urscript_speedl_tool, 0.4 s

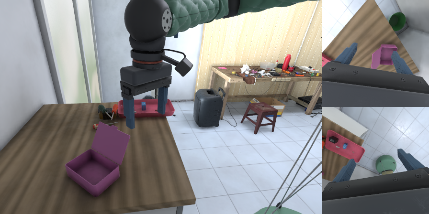R 53 99 1016, 0 100 0, 59 0 81, 110. L -24 217 379, 0 100 0, -69 0 -72, 90. Camera 434, 2 45 89, 100 -4 0

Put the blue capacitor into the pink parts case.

speedl(in_tool([0.000, 0.001, 0.000, 0.00, 0.00, 0.00]), a=5) # right
rq_move(0) # right
speedl(in_tool([-0.110, -0.091, 0.030, 0.00, 0.01, 0.23]), a=5) # left
rq_move(46) # left
